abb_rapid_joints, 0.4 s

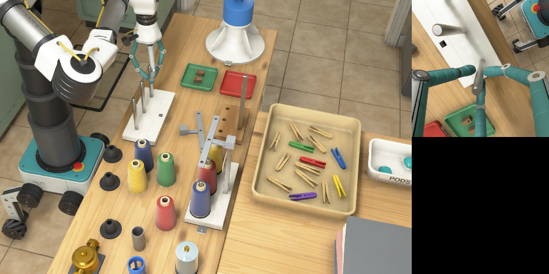R joints 66 32 -90 128 65 -97 -22, 406 -40 106, 2 -8 -100, -46 89 -8, 13, tips 0 -15 201, 10 7 199, -10 6 198. Torso joints 463. Base. Camera 779 -1216 1214, -10 65 -75, 98 19 3
MoveAbsJ [66.0,31.8,-89.9,127.9,64.9,-97.3,-21.7], vmax, fine, tool0;
g_MoveTo 12.7;
Set_thumb [0.0,-15.0,201.0];
Set_index [9.6,6.7,198.5];
Set_middle [-9.8,6.2,198.4];
Set_torso [463.5];
Set_base [0.0,0.0,0.0];

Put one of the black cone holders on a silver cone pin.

MoveAbsJ [74.8,37.7,-84.8,135.1,77.8,-100.0,-19.4], vmax, fine, tool0;
g_MoveTo 51.7;
Set_thumb [0.0,-32.8,200.2];
Set_index [28.4,15.9,199.8];
Set_middle [-28.6,16.7,199.7];
Set_base [0.1,0.0,0.0];
